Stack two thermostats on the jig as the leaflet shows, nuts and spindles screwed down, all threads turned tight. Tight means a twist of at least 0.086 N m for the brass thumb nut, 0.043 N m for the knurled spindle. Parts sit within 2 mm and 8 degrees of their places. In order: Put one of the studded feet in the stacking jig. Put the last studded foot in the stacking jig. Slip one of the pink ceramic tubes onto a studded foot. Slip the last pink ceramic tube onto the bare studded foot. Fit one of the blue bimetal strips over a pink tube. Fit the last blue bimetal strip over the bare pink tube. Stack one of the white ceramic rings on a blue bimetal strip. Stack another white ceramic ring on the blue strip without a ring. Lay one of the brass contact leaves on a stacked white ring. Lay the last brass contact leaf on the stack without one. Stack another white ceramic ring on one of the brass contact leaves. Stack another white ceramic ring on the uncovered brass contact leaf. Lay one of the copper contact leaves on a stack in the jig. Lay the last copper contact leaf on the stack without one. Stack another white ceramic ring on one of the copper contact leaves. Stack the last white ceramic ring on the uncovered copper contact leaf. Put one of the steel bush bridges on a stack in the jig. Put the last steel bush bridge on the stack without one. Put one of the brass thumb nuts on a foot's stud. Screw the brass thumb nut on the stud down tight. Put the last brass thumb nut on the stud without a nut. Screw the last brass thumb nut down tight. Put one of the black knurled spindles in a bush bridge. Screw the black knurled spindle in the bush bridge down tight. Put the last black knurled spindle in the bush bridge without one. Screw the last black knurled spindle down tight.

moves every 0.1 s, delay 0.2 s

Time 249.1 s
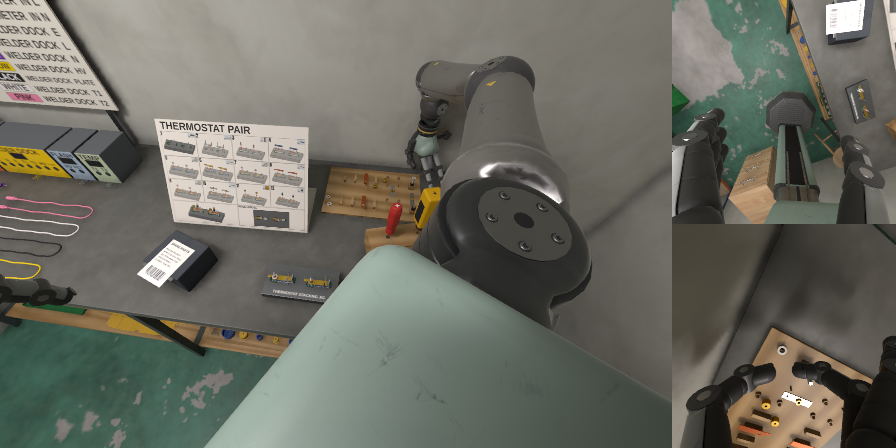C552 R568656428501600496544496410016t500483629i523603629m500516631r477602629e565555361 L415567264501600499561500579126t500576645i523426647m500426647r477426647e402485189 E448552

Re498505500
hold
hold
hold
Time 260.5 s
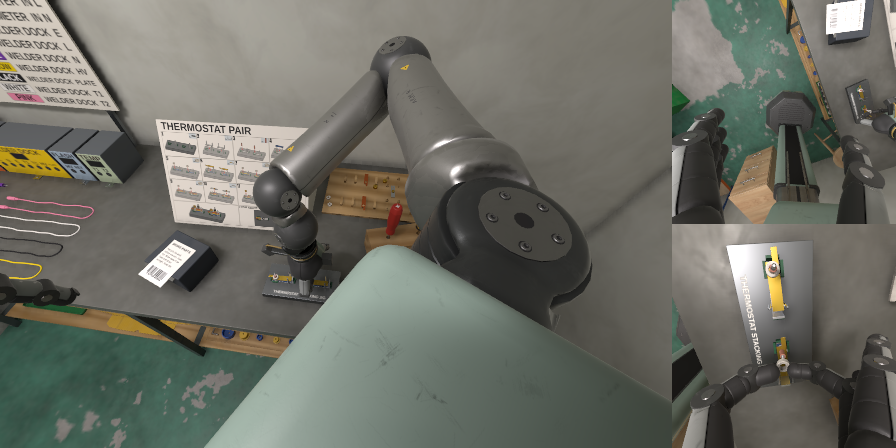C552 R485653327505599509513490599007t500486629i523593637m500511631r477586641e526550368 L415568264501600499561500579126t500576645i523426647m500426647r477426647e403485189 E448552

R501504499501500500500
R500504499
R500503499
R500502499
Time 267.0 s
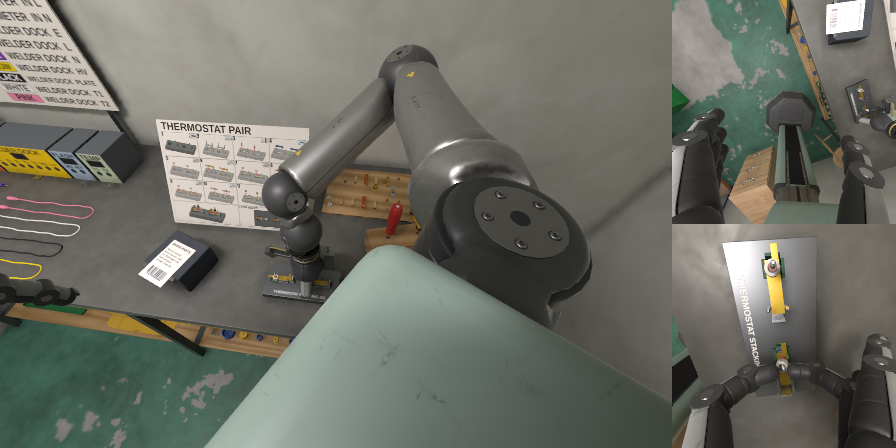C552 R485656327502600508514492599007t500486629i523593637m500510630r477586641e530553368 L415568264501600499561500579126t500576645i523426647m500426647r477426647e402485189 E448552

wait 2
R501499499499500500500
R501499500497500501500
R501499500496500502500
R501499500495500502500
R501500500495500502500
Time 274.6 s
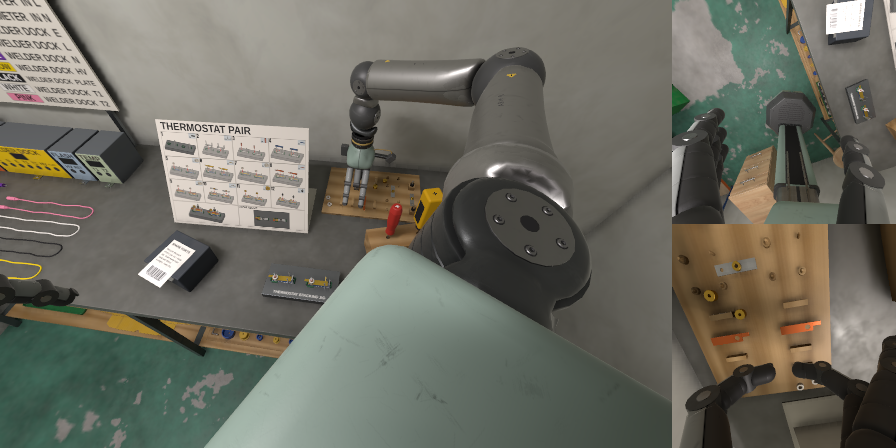C552 R518648407501600499469500405016t500482629i523603629m500516631r477603629e567551360 L415568264501600499561500579126t500576645i523426647m500426647r477426647e402485189 E448552

R510499521501548500500
R509501520501545500500
R509503519501543501500
R508509516500538501500
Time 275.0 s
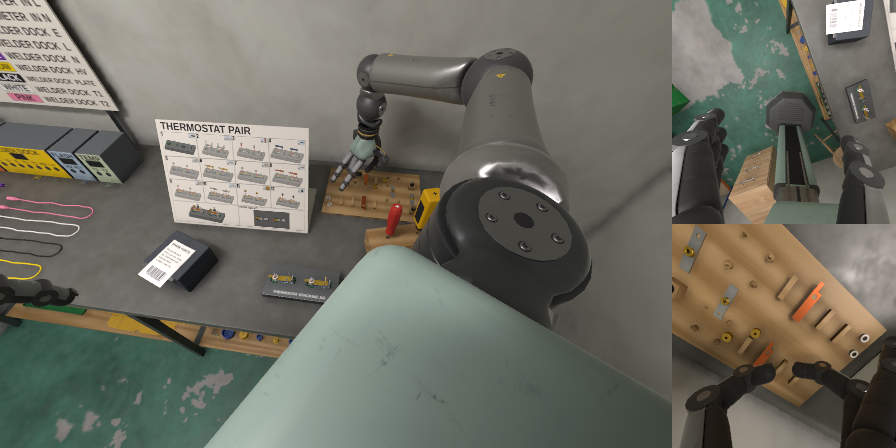C552 R522649417500600499414500450016t500482629i523603629m500516631r477603629e563552362 L415568264501600499561500579126t500576645i523426647m500426647r477426647e402485189 E448552

R506515513500531500500
R504519508500520500500
R502519503501510500500
R501512500
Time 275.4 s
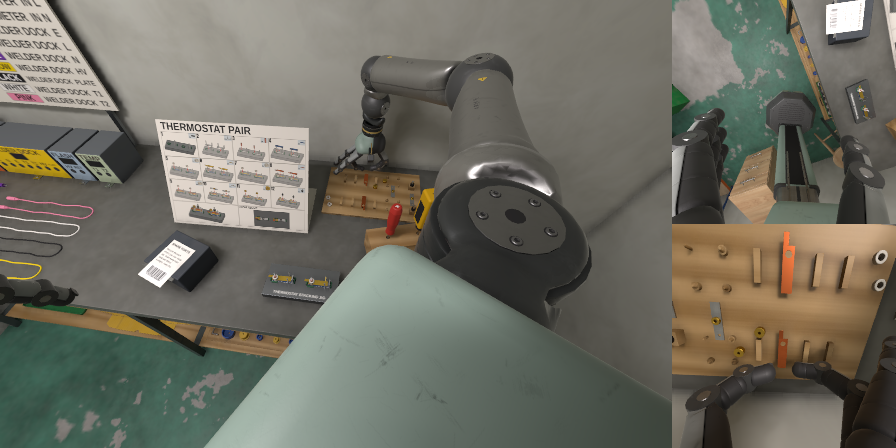C552 R525653425499600500400499504016t500482629i523603629m500516631r477603629e557555364 L415568264501600499561500579126t500576645i523426647m500426647r477426647e402485189 E448552

R500504498
R500500498
hold
hold
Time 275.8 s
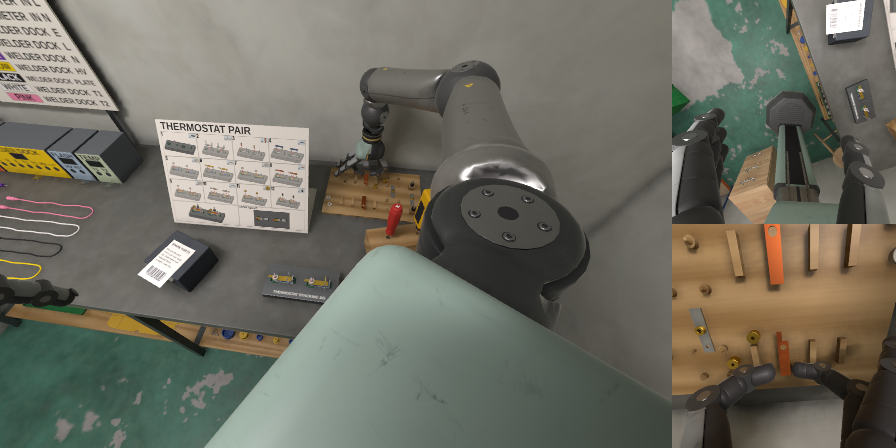C552 R526659426500600500401500513016t500482629i523603629m500516631r477603629e555557364 L415568264501600499561500579126t500576645i523426647m500426647r477426647e402485189 E448552

hold
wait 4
R500500499
R499502499
R499502498
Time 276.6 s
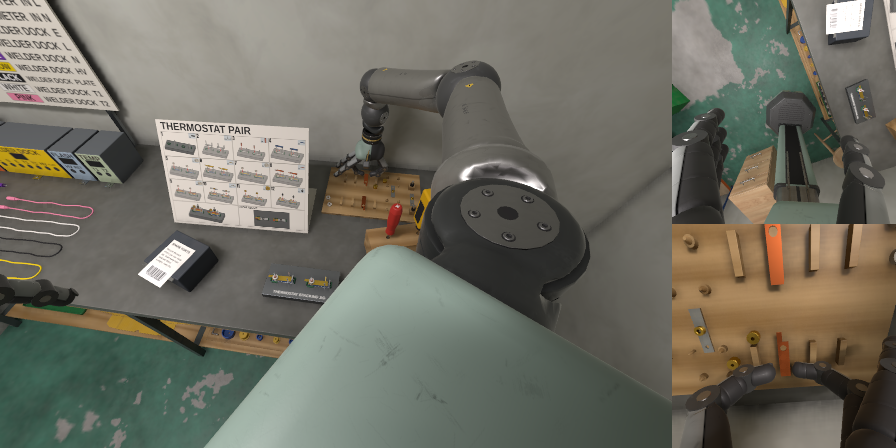C552 R526659426499600500401499513016t500482629i523603629m500516631r477603629e555557364 L415568264501600499561500579126t500576645i523426647m500426647r477426647e402485189 E448552

R500501498
R500502498
R500503498
R500505499
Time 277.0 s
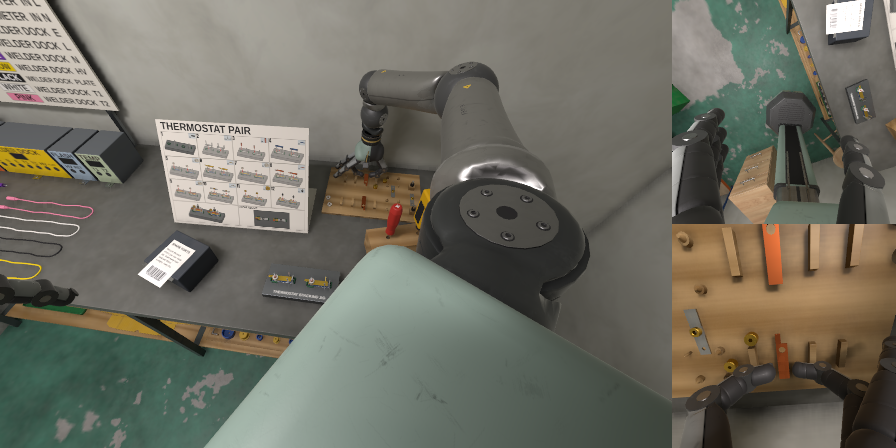C552 R525660426499600500401499513016t500482629i523603629m500516631r477603629e555558364 L415568264501600499561500579126t500576645i523426647m500426647r477426647e402485189 E448552

R500506499
R500504499
hold
R501499498
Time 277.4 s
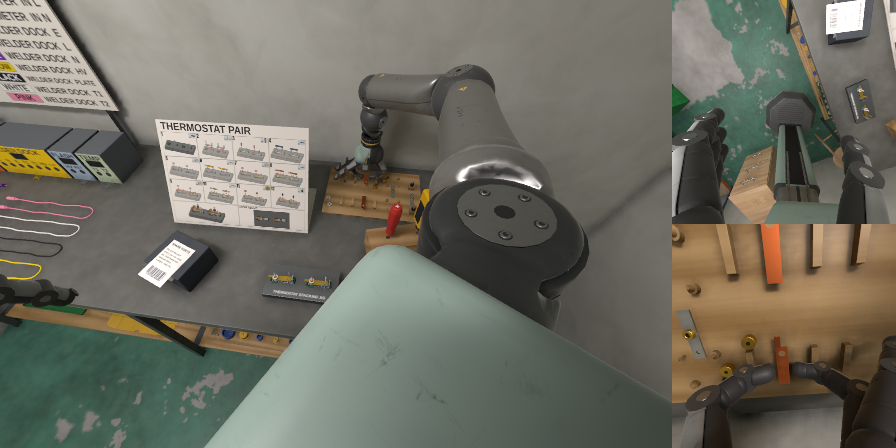C552 R525663426499600500401499513016t500482629i523603629m500516631r477603629e553559365 L415568264501600499561500579126t500576645i523426647m500426647r477426647e402485189 E448552

hold
hold
hold
hold
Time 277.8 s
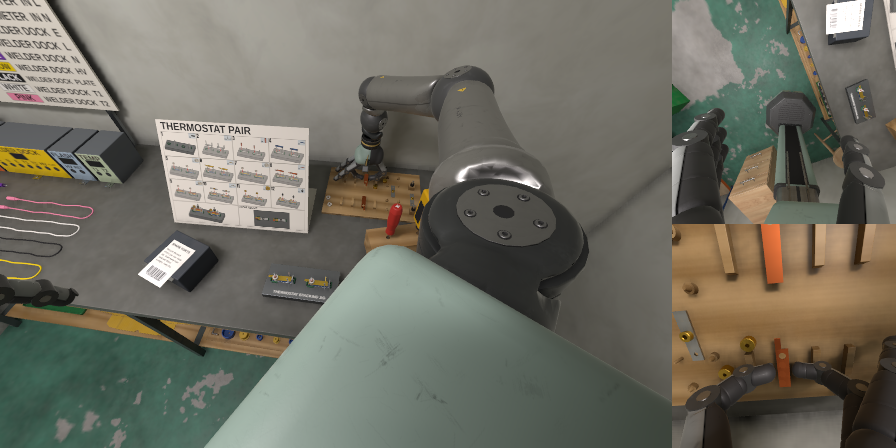C552 R525664426499600500401499513016t500482629i523603629m500516631r477603629e553559365 L415568264501600499561500579126t500576645i523426647m500426647r477426647e402485189 E448552

hold
R500498498
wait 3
Rt500504500m500496500
Rt500505500m500494500
Rt500505500
Rt500504500m500494500
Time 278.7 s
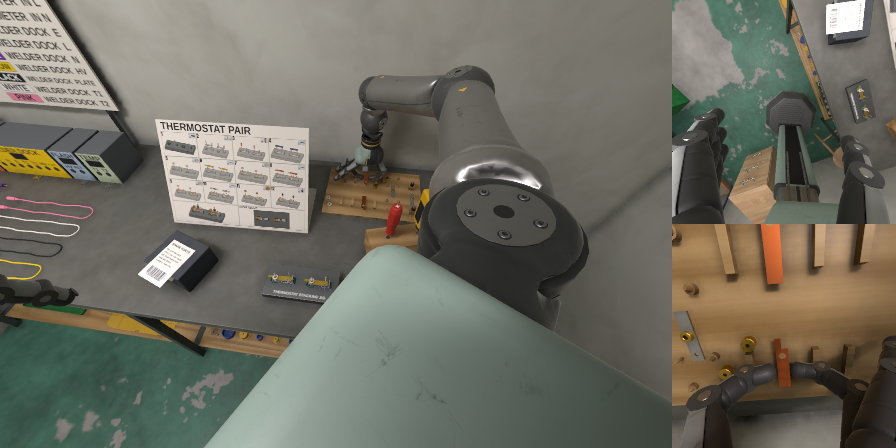C552 R525663426499600500401499513013t500484629i523603629m500514631r477603629e554559364 L415568264501600499561500579126t500576645i523426647m500426647r477426647e402485189 E448552

Rt500504500m500494500
Rt500500499i500499501m500497498r500499501
Rt500501498i500494505m500495496r500495505
Rm500496496r500494505
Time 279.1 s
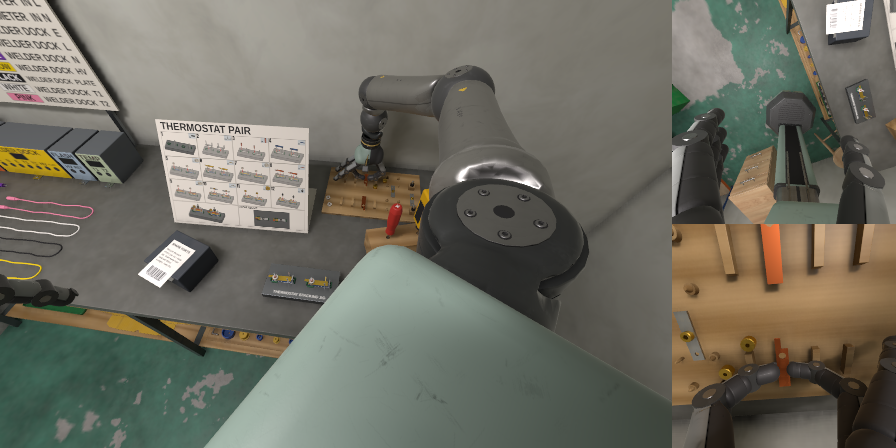C552 R525663426499600500401499513006t500487630i523603629m500510632r477603629e554559365 L415568264501600499561500579126t500576645i523426647m500426647r477426647e402485189 E448552

Rt500504498i500494505m500495498r500494505
Ri500494505r500494505
Ri500494505r500494505
hold
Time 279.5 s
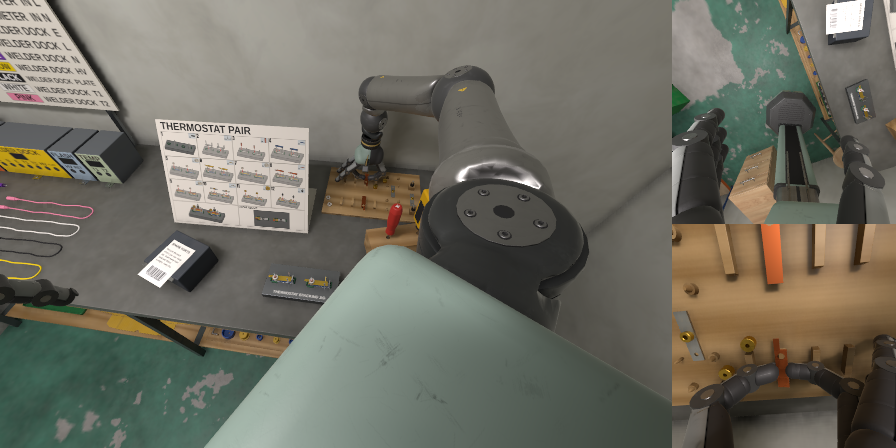C552 R525663426499600500401499513006t500486630i523596634m500509631r477597634e554559364 L415568264501600499561500579126t500576645i523426647m500426647r477426647e402485189 E448552

Ri500499500r500499500
R500497499
R500494499e497495501
R500486498
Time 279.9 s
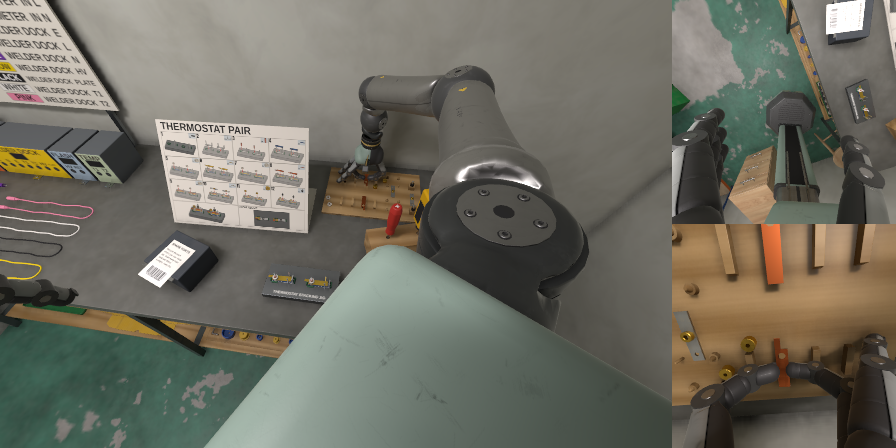C552 R525663426499600500401499513006t500486630i523591639m500510631r477591639e554559364 L415568264501600499561500579126t500576645i523426647m500426647r477426647e402485189 E448552

R500475498
R499465494500495500500
R497457486500485500500
R494459476500473500500
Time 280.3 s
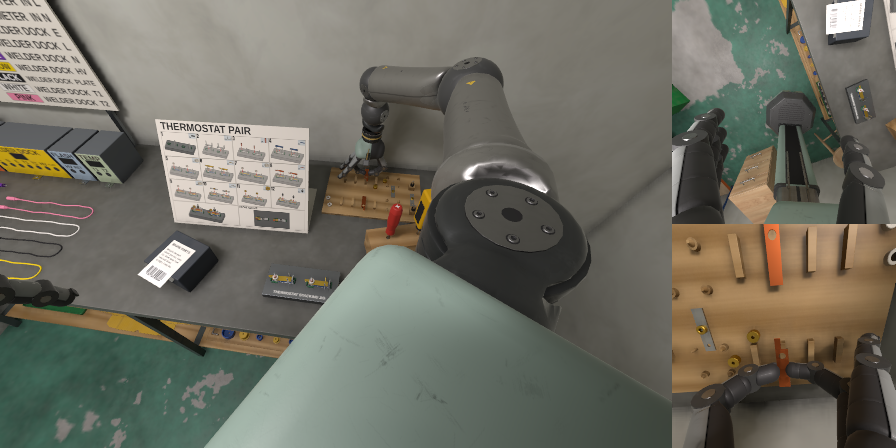C552 R525656426499600500401499512005t500487629i523588640m500509631r477589640e556556364 L415568264501600499561500579126t500576645i523426647m500426647r477426647e402485189 E448552

R491471467500462499500
R488484462500455498500
R487494461500453498500
R485498461500452499500
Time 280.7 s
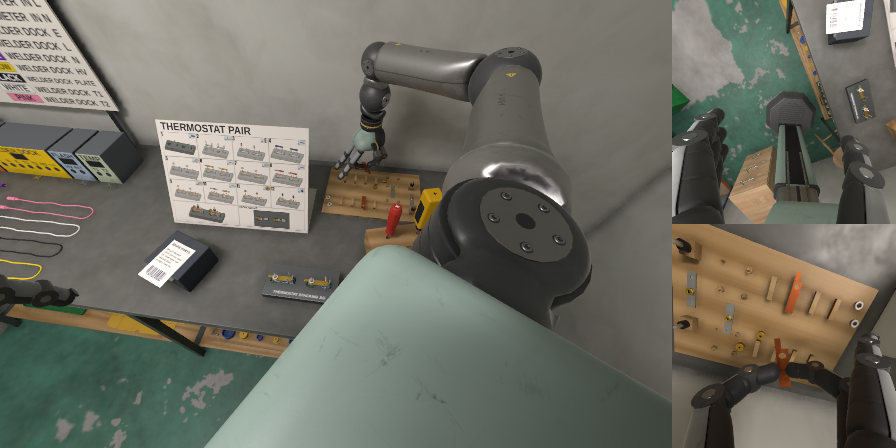C552 R522642415500600501406500467005t500487629i523588640m500509631r477589640e566551361 L415568264501600499561500579126t500576645i523426647m500426647r477426647e402485189 E448552

R485499461500453499500
R484499461500452499500
R483499461500452500500
R483499462500452500500
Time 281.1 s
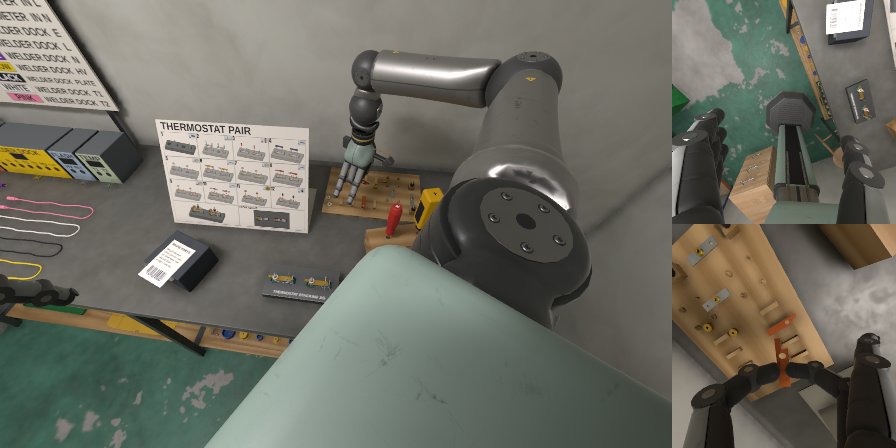C552 R516641398501600501451502413005t500487629i523588640m500509631r477589640e572551358 L415568264501600499561500579126t500576645i523426647m500426647r477426647e402485189 E448552

R482499464501453500500
R480499464501453500500
R480499463501453500500
R479499463501452500500e491496505 Le500500502
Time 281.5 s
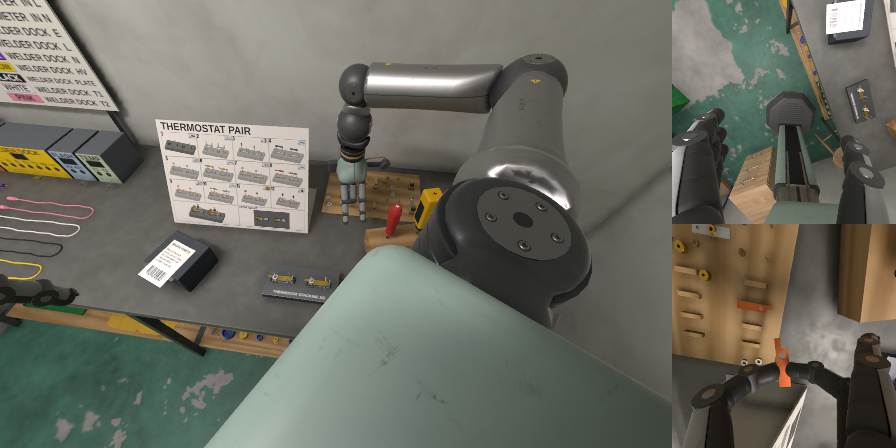C552 R508641383499600503521503402005t500487629i523588640m500509631r477589640e574552357 L415568264501600499561500579126t500576645i523426647m500426647r477426647e402485189 E448552

R478499464500452500500
R477498466500452500500
R477500465500452500500
R476499466500452501500
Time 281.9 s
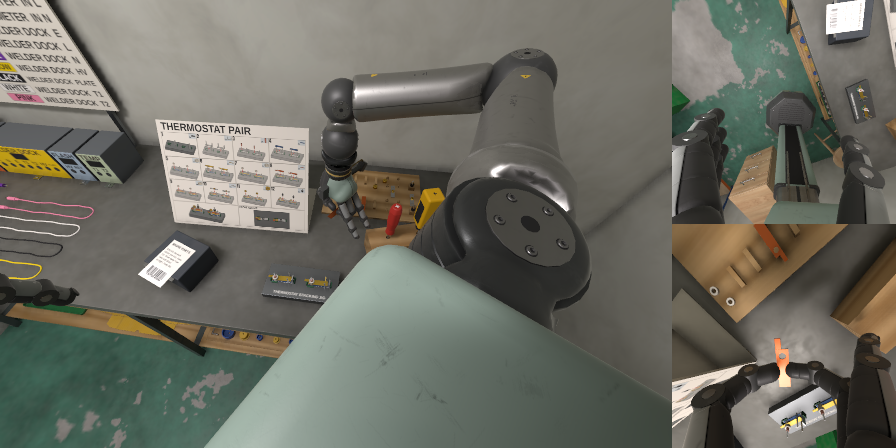C552 R499641367498600502580503441005t500487629i523588640m500509631r477589640e571551359 L415568264501600499561500579126t500576645i523426647m500426647r477426647e402485189 E448552

R475499467500452501500
R475499467500452501500e471494510 Le500500501
R473499467500452501500
R472498469500453501500
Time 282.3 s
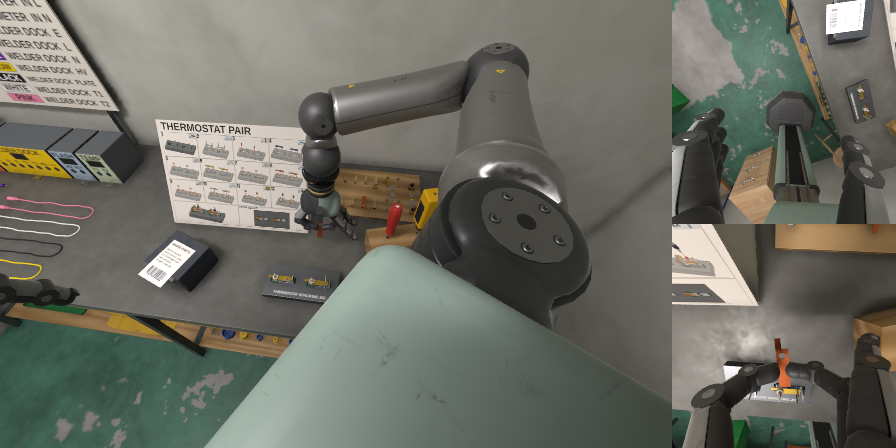C552 R488641353496600500599504509005t500487629i523588640m500509631r477589640e562550363 L415568264501600499561500579126t500576645i523426647m500426647r477426647e402485189 E448552

R473499470500454501500
R472499470500453501500e458496506
R472500471500454500500e455495505
R475506475500459500500e456496502
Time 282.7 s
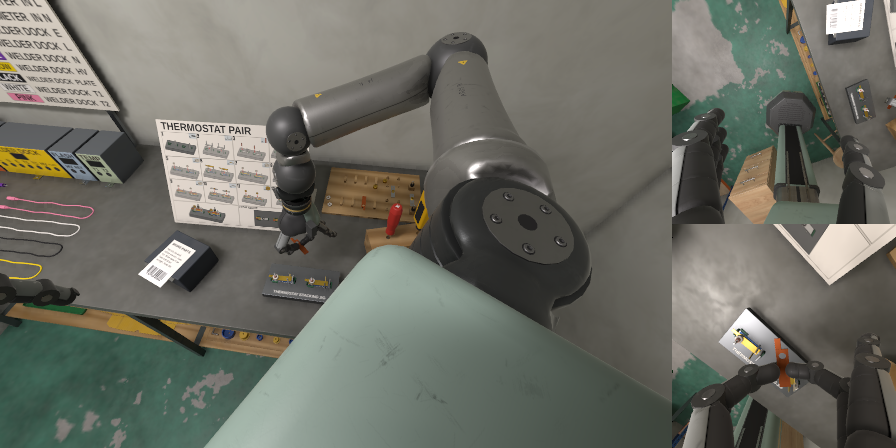C552 R476641340495600496569506572005t500487629i523588640m500509631r477589640e547548367 L415568264501600499561500579126t500576645i523426647m500426647r477426647e402485189 E448552

R480515480500468500500e465505501
R486521486499477501500e474510499
R493522493499488501500
R498516498500496501500
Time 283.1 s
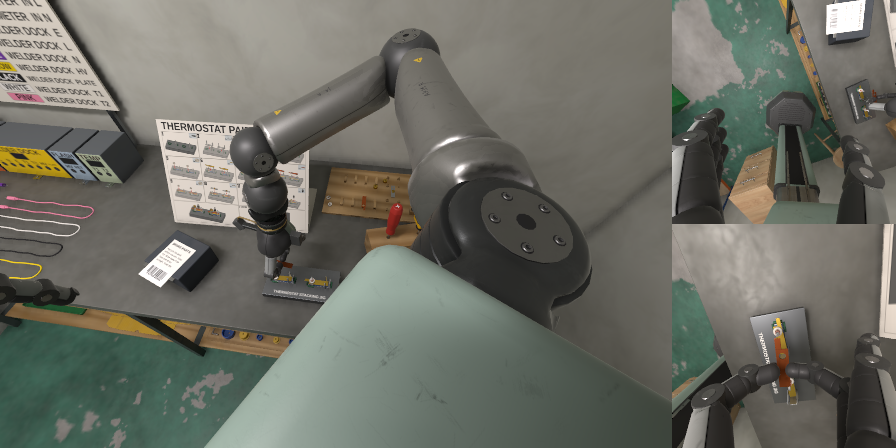C552 R467646331498600494520506598005t500487629i523588640m500509631r477589640e529547368 L415568264501600499561500579126t500576645i523426647m500426647r477426647e403485190 E448552

R501509498
R501502499
hold
hold
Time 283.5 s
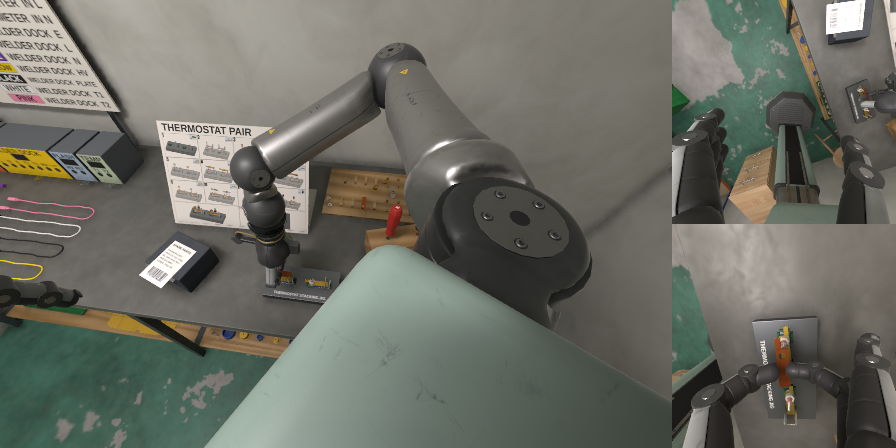C552 R465653330498600493513507599005t500487629i523588640m500509631r477589640e525552367 L415569264501600499561500579126t500576645i523426647m500426647r477426647e402485189 E448552

hold
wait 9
R501500499
R500500499501500499500
R500501499502499499500
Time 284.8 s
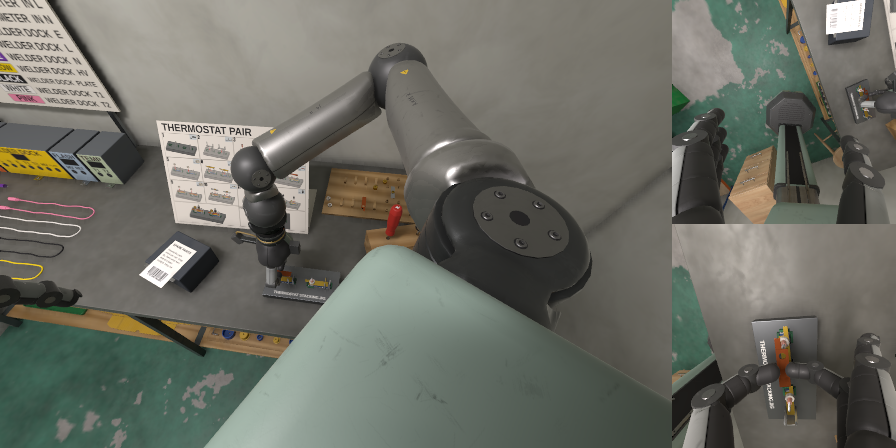C552 R465653330498600493513507599005t500487629i523588640m500509631r477589640e525552368 L415569264501600499561500579126t500576645i523426647m500426647r477426647e402485189 E448552

R499501499502499500500
R500500499502499500500
R500500499
R500500499501499499500
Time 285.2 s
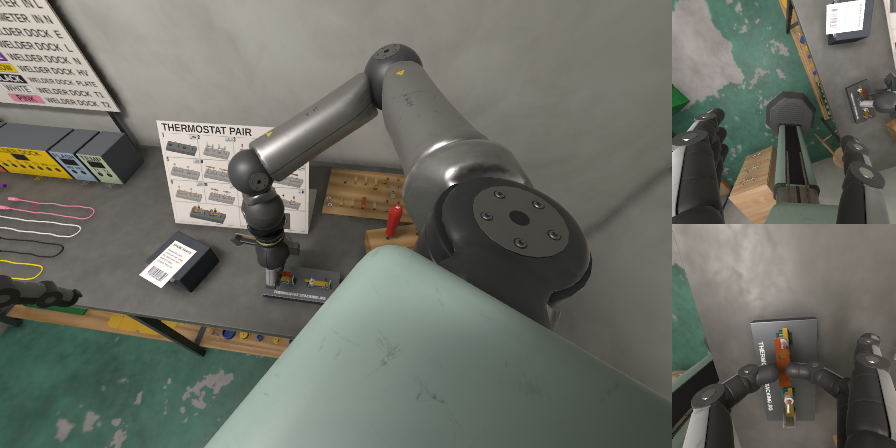C552 R465654330499600496512505599005t500487629i523588640m500509631r477589640e523552367 L415569264501600499561500579126t500576645i523426647m500426647r477426647e402485190 E448552

R500500499502499499500
R500500499
R500501499502500500500
R500502499
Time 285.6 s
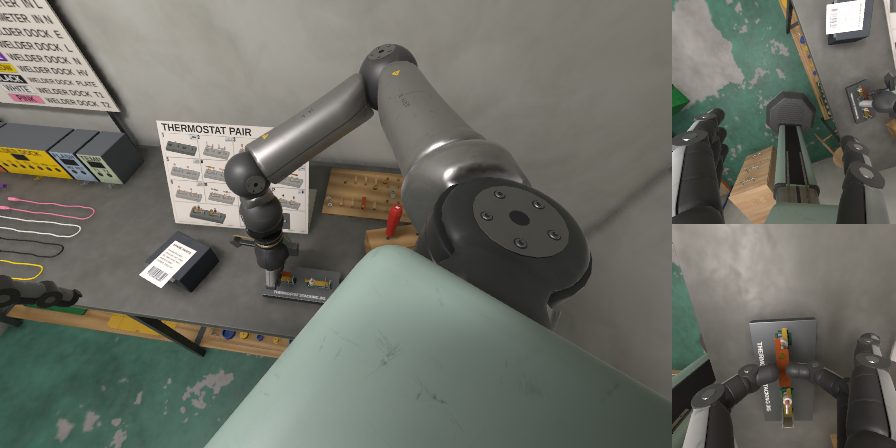C552 R465654330500600498511502599005t500487629i523588640m500509631r477589640e521552367 L415569264501600499561500579126t500576645i523426647m500426647r477426647e402485189 E448552

R500503499
R500504499
R500505499
R500505499
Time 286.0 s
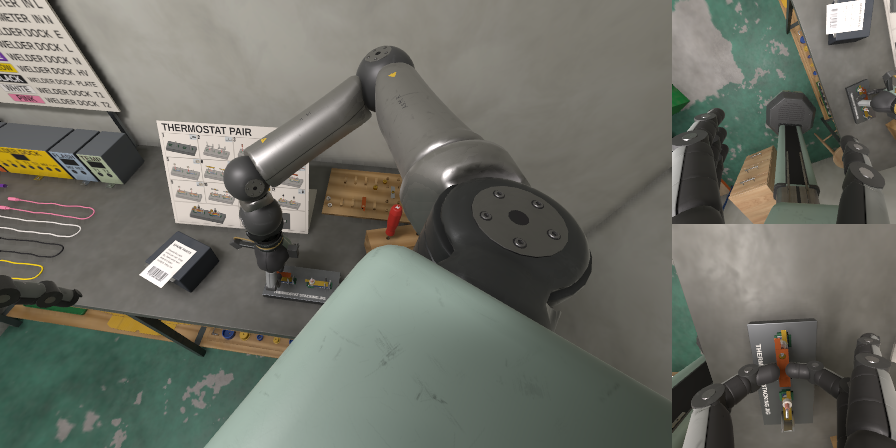C552 R465655330500600499511501599005t500487629i523588640m500509631r477589640e520553367 L415569264501600499561500579126t500576645i523426647m500426647r477426647e402485190 E448552

R500504499
R501503499
R501502499
R501501499
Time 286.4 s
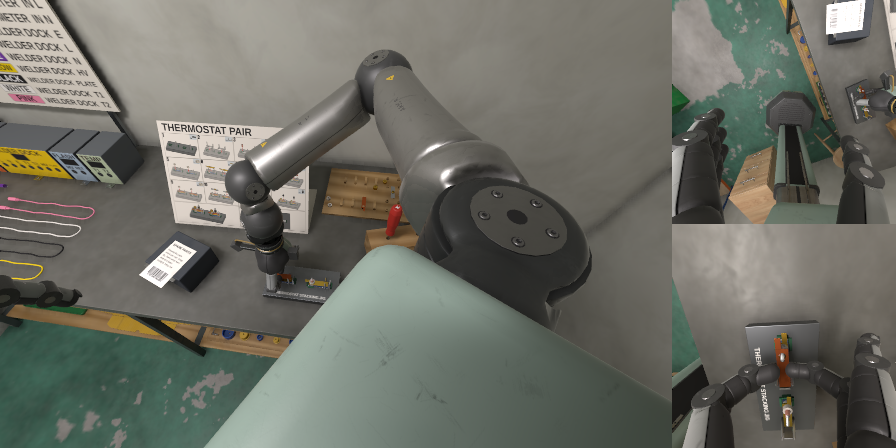C552 R465658330500600499511501599005t500487629i523588640m500509631r477589640e520554367 L415569264501600499561500579126t500576645i523426647m500426647r477426647e402485189 E448552

R500501499
R500502499
R501502499
R501502499
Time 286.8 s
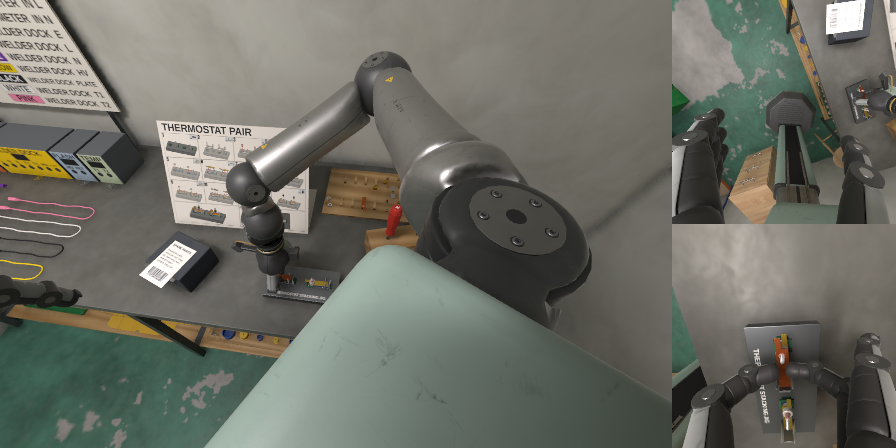C552 R465659330500600499511501599005t500487629i523588640m500509631r477589640e519555367 L415569264501600499561500579126t500576645i523426647m500426647r477426647e402485190 E448552

R500502499
R500501499
R500499499
hold
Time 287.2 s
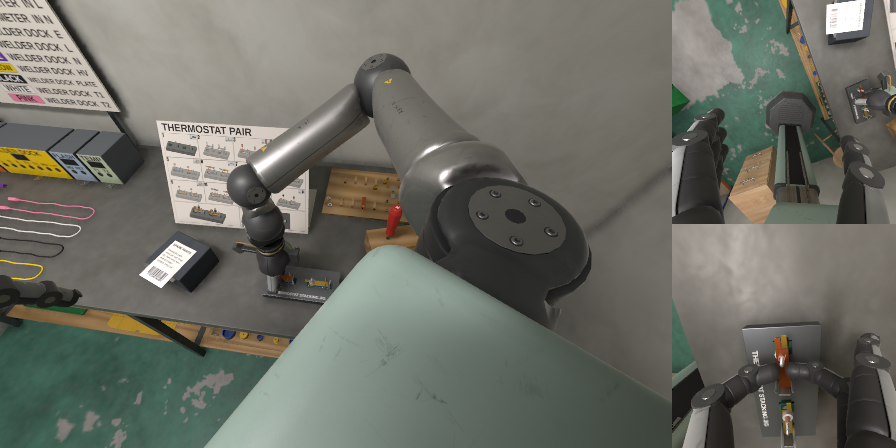C552 R465660330500600499511501599005t500487629i523588640m500509631r477589640e519555367 L415569264501600499561500579126t500576645i523426647m500426647r477426647e402485190 E448552

hold
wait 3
Ri500505496m500495497r500503498
Rt500502498i500506495m500497497r500506496
Rt500498499m500502498
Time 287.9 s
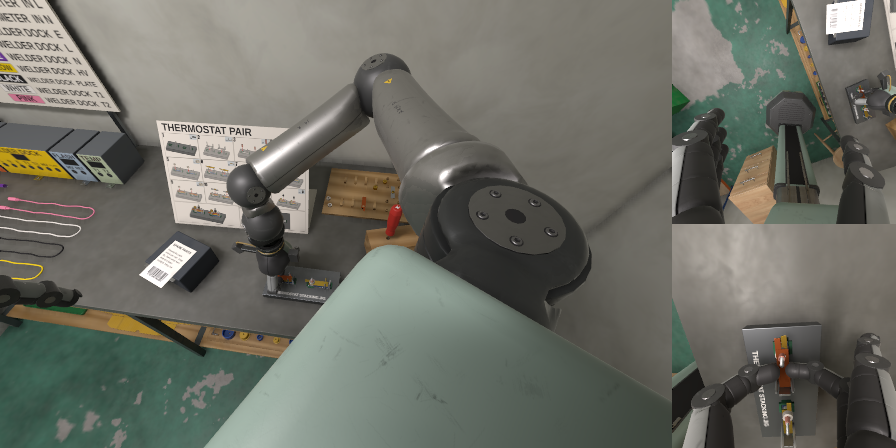C552 R465660330500600499511501599005t500487629i523588640m500509631r477589640e519555367 L415569264501600499561500579126t500576645i523426647m500426647r477426647e402485190 E448552

Rt500495500i500513490m500507499r500511492
Rt500494500i500512491m500508500r500507494
Ri500509493m500508501
Rm500504501r500504497
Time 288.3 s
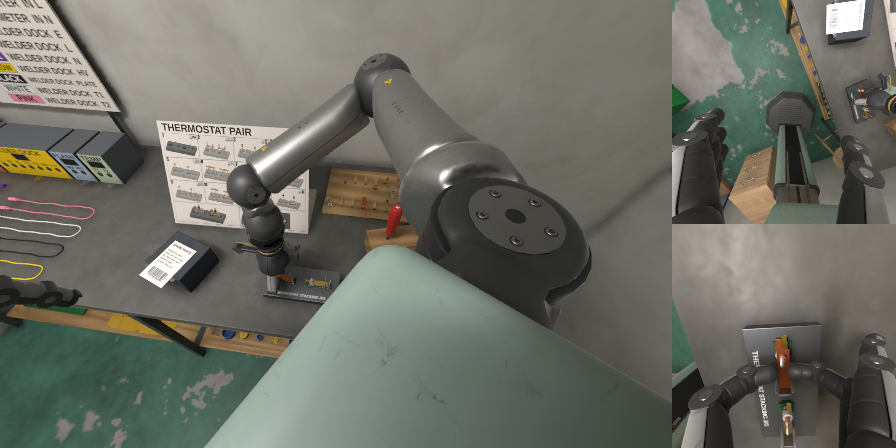C552 R465660330500600499511501599011t500484629i523594636m500513630r477596635e519555367 L415569264501600499561500579126t500576645i523426647m500426647r477426647e402485189 E448552

Ri500504497m500501500r500504497
Rr500503497
Rr500504496
R501499499r500504496
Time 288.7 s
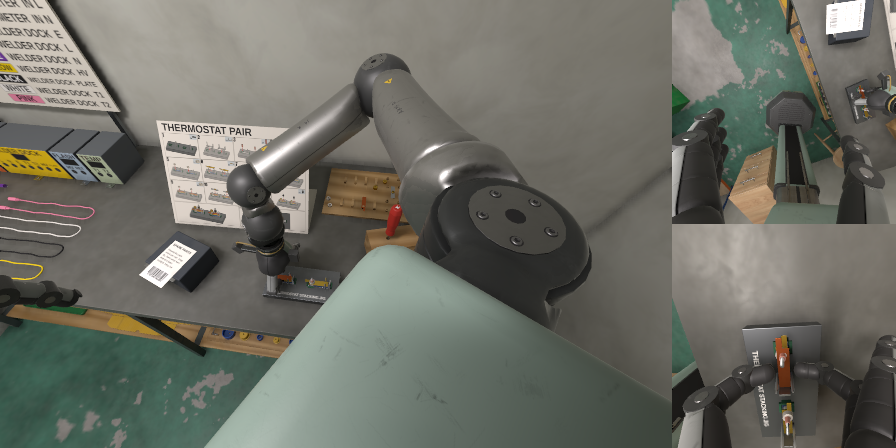C552 R465660330500600499511501599019t500481629i523600631m500518631r477598633e519555367 L415569264501600499561500579126t500576645i523426647m500426647r477426647e402485189 E448552

hold
hold
R500496499t500501500
R501492499m500499500
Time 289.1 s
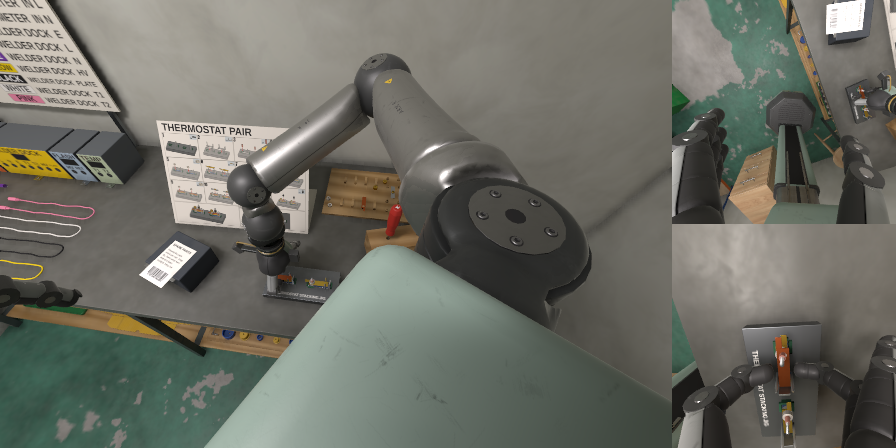C552 R465660330500600499511501599020t500480629i523601631m500518630r477602629e519555367 L415569264501600499561500579126t500576645i523426647m500426647r477426647e402485189 E448552

R503483502500502500500t500503499i500499500m500496498r500497503
R507477507500505500500t500501500i500502498m500499500r500501500
R518480520500513500500t500502499i500501499m500497499r500498502
R529488533500522500500t500500501i500504496m500500501r500501499
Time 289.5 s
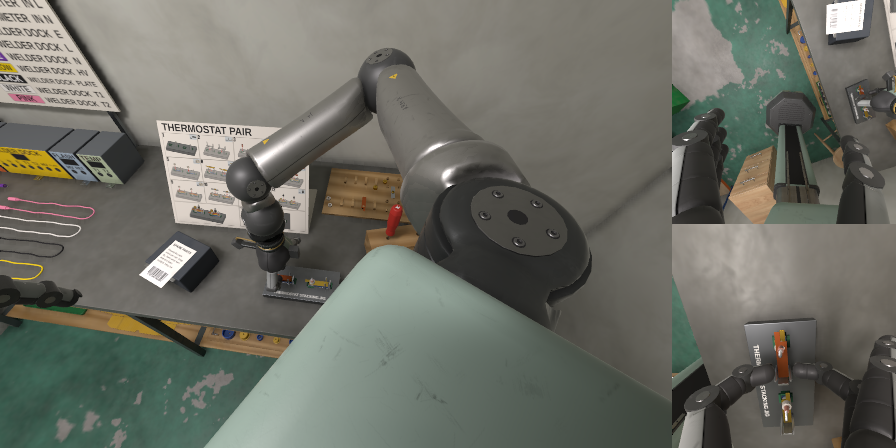C552 R466655331500600499513501599016t500482628i523599633m500516630r477602630e521554367 L415569264501600499561500579126t500576645i523426647m500426647r477426647e402485189 E448552

R537495541500528500500
R541498546501531500500m500501501
R542499549501533499500
R540499547500532499500r500503497
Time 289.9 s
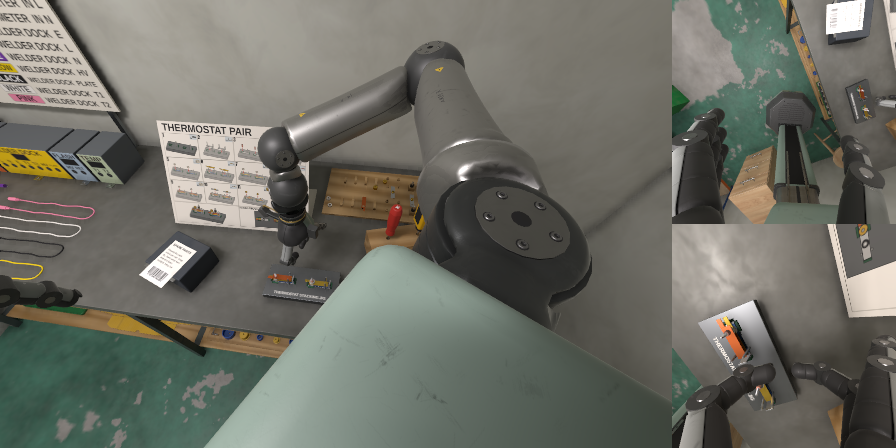C552 R478650346499600499546501589016t500482629i523598633m500515630r477600631e539551368 L415569264501600499561500579126t500576645i523426647m500426647r477426647e402486189 E448552

R541499548500533500500i500504496
R542499548501533500500r500503497
R542499547501532500500
R541498547501532499500i500506494
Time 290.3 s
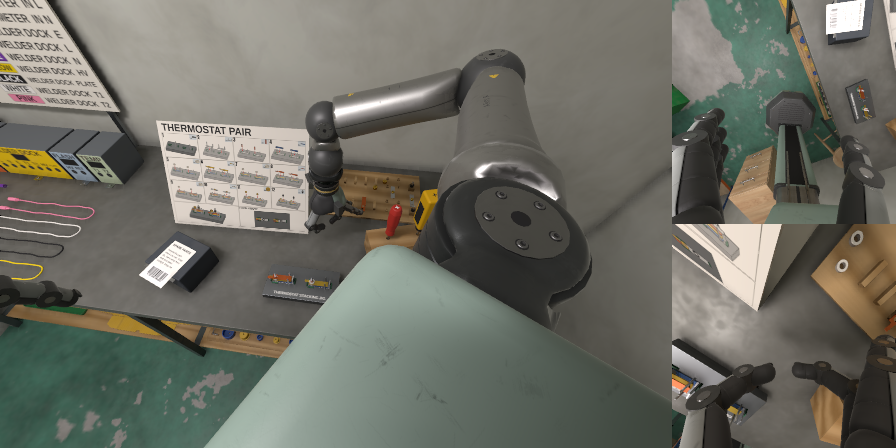C552 R496650367500600500583500556016t500482629i523598633m500516631r477600631e562552363 L415569264501600499561500579126t500576645i523426647m500426647r477426647e402486189 E448552

R539499544500531499500
R538502543500530499500
R531509536501524500500i500504496
R523515526501518500500
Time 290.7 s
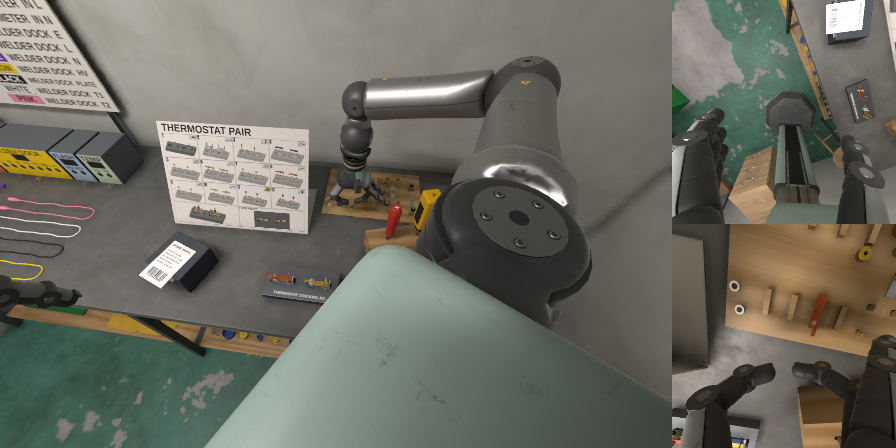C552 R513651388500600499599500511016t500482629i523599632m500516631r477600631e573553358 L415569264501600499561500579126t500576645i523426647m500426647r477426647e402486189 E448552

R514519514501511500500
R505518506501505500500
R501511501
R500504499i500504496
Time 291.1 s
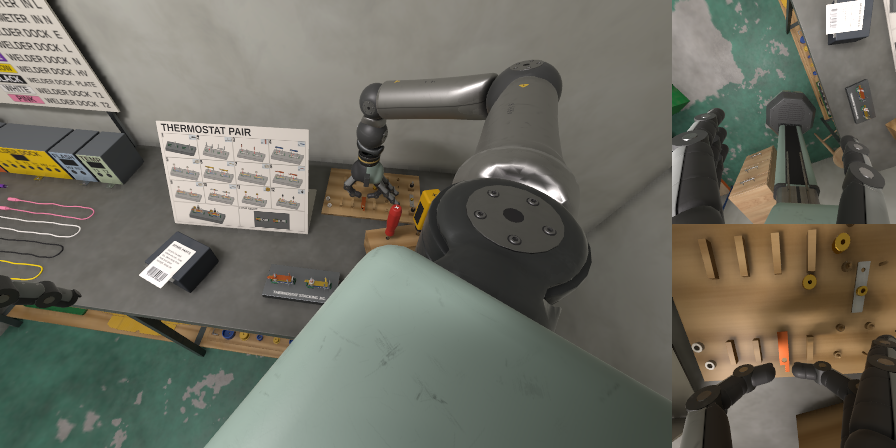C552 R522658398500600500599499488016t500482629i523599633m500516631r477600631e573554357 L415569264501600499561500579126t500576645i523426647m500426647r477426647e402486189 E448552

hold
hold
Ri500504496
hold
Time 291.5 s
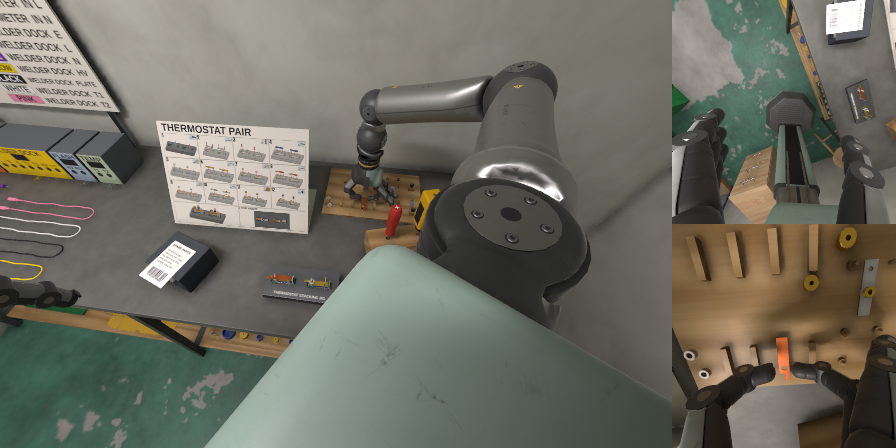C552 R522660399501600500599500487016t500482629i523598633m500516631r477600631e573555357 L415569264501600499561500579126t500576645i523426647m500426647r477426647e402486189 E448552

hold
Ri500504496
hold
R500498498
hold
Ri500504496
hold
hold
hold
Ri500504496
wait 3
R500501499i500504497
R500502498500500499500
R501502498
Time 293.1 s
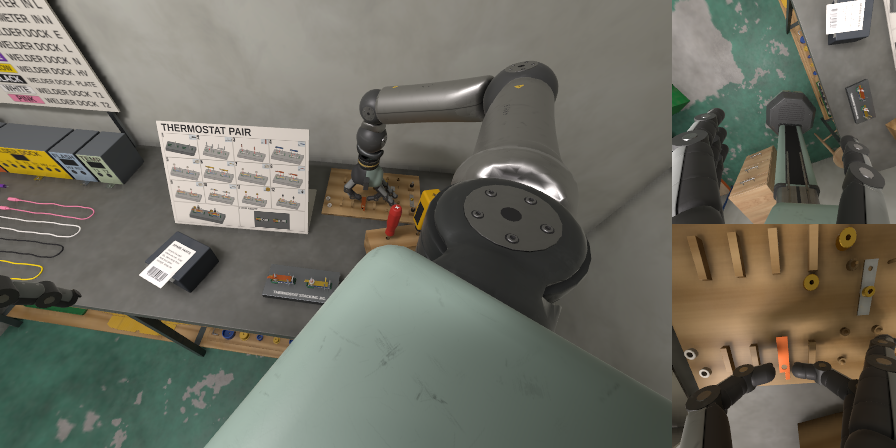C552 R522660398500600500599500487016t500482629i523597634m500516631r477600631e573555357 L415569264501600499561500579126t500576645i523426647m500426647r477426647e402486189 E448552

R501501498500501500500i500504496
R500502498
R500504499i500504497
R500506499i500503498
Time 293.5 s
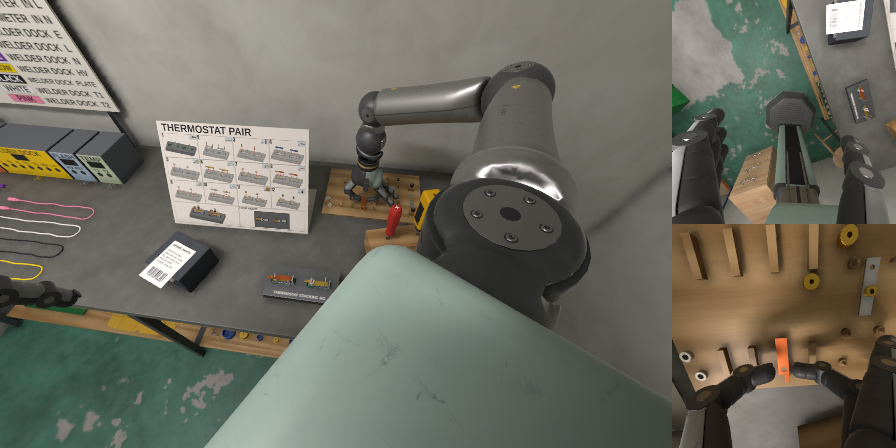C552 R522661398501600500599499487016t500482629i523600632m500516631r477600631e572555358 L415569264501600499561500579126t500576645i523426647m500426647r477426647e402486189 E448552

R500506499i500503497
R500504499i500501499
R500501499i500502498
hold
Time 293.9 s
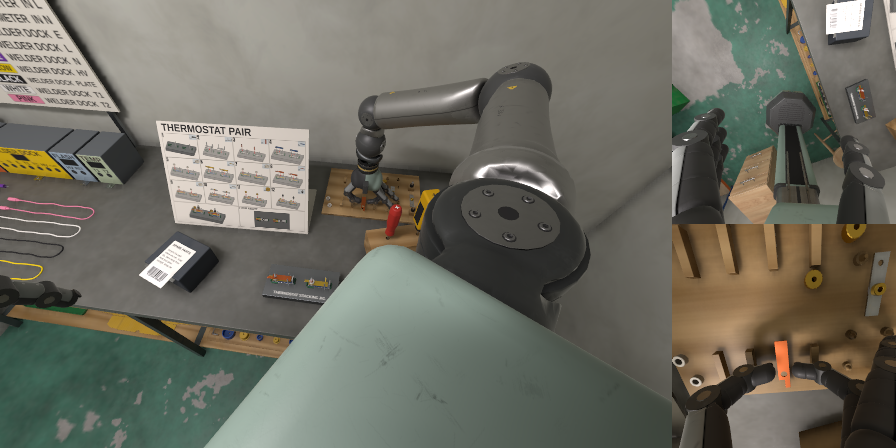C552 R522664398501600500599499486016t500482629i523602630m500516631r477600631e571555358 L415569264501600499561500579126t500576645i523426647m500426647r477426647e402486189 E448552

hold
Rt500504500i500502498m500497500r500502498
Rt500505500m500495500
Rt500505500m500495500
Rt500504500i500502498m500495500
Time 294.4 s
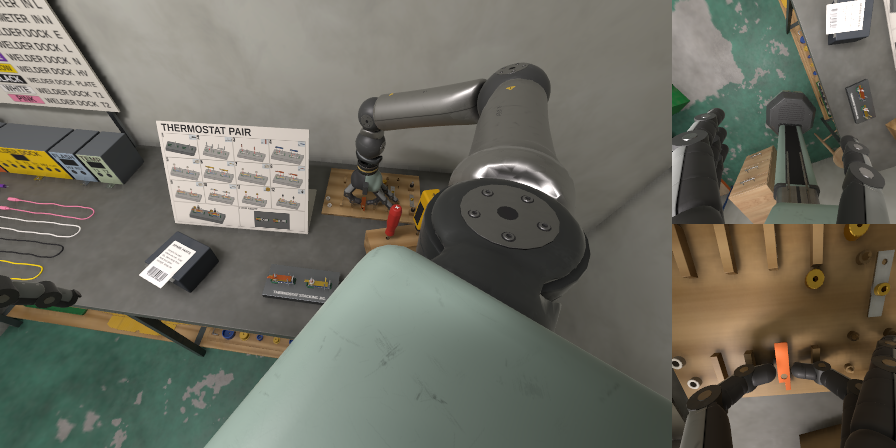C552 R522665398501600500599499486013t500484629i523601631m500514631r477600632e571556358 L415569264501600499561500579126t500576645i523426647m500426647r477426647e402486189 E448552

Rt500504500m500495500r500503497
Rt500499499m500499499
Rt500501498i500501499m500496497r500502498
Ri500498501r500499501
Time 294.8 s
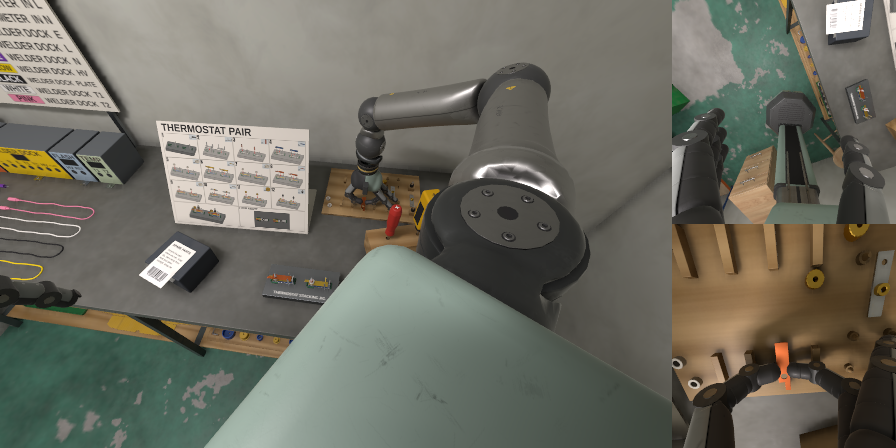C552 R522664398501600500599499486006t500487630i523600631m500511632r477599632e571556358 L415569264501600499561500579126t500576645i523426647m500426647r477426647e402486189 E448552

Rt500503498i500497503m500496498r500498502
Ri500497502r500497502
R500499498i500498501m500497499r500497502
Ri500498502r500498502
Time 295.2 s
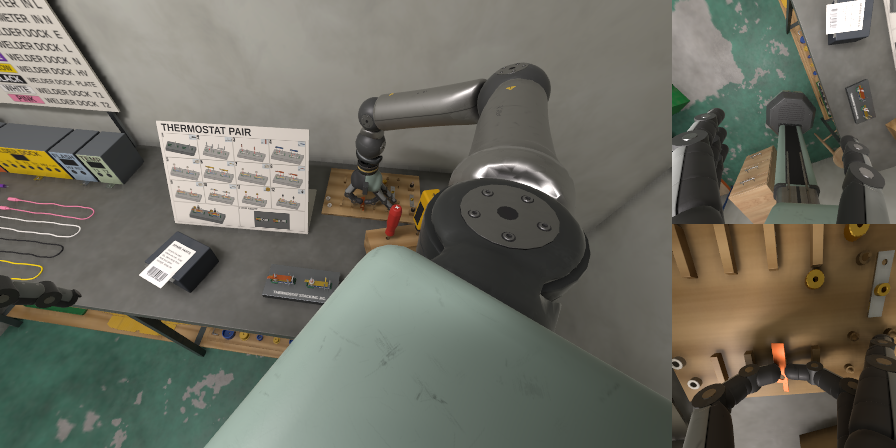C552 R522665398501600500599499486002t500488628i523596635m500507629r477597634e571556358 L415569264501600499561500579126t500576645i523426647m500426647r477426647e402486189 E448552

Rt500501500i500495503r500495503
Rm500498500
hold
Rt500502500i500496502r500496502
